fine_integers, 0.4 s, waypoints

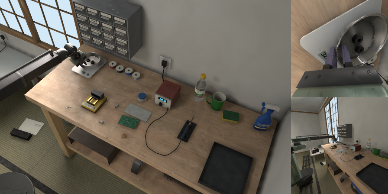R 753 -550 929, 26 -21 -94, 74 -58 34, 17. Base. Camera -571 -1095 2186, 64 5 -76, 8 -100 0
75322,-55027,92881,25390,12348,2120,1737,0,0,0

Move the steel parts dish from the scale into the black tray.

75316,-55036,92911,25370,12341,2133,195,6,11,-1
